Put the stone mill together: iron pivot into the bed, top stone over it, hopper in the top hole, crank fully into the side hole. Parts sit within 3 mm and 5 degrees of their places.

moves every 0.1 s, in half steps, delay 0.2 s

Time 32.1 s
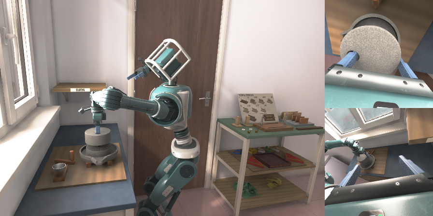C514 R444546637431546444445515582110e517568715 L412618541500600499473501596102e446551476

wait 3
L504486501498500499500
L506490500
L506498500500500500500
L504504500
L502508501
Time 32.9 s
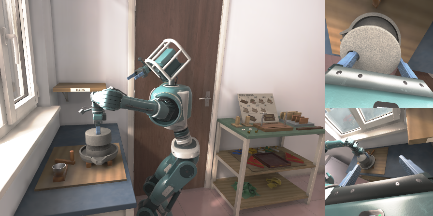C514 R444546637431546444444515582110e517568714 L412619541500600499474501596102e447551476

L502510501
L502510501
L503508499
L502502501497500501500
L504500501
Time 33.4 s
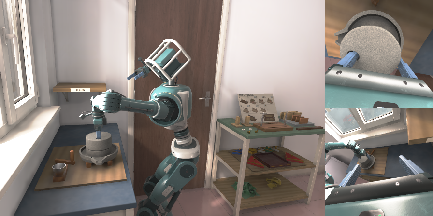C514 R444546637431546444445515582110e517568714 L412625541500600500474500596102e446554475

L502500501500500500500
hold
hold
L503500499500500500510
L503500499500500500506
hold
